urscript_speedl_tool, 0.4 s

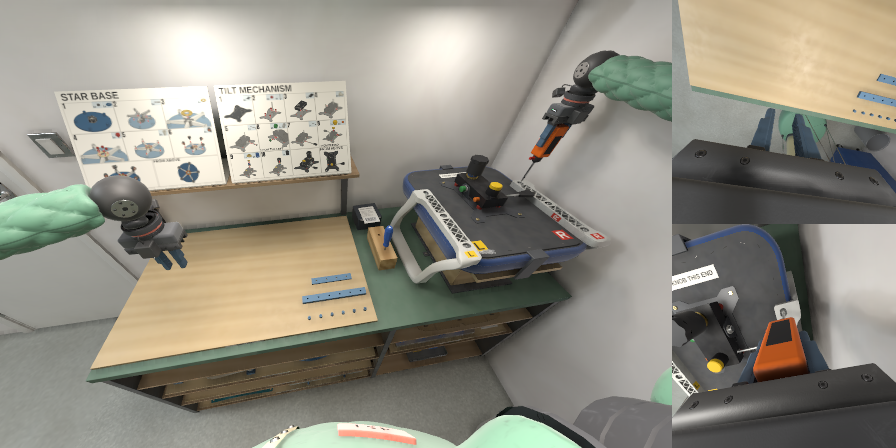R 730 326 754, 1 100 1, 99 -1 16, 42. L -416 472 351, 0 100 0, 99 0 16, 26. Base. Head -6 43. Camera 1532, 0 69 73, 100 0 0

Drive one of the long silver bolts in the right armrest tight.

speedl(in_tool([-0.001, 0.000, 0.022, -0.01, 0.01, 0.01]), a=5) # right
rq_move(181) # right
speedl(in_tool([-0.001, -0.001, 0.000, 0.00, 0.00, 0.00]), a=5) # left
rq_move(195) # left
set_base([0.000, 0.000, 0.000])
set_head([0.00, 0.00])
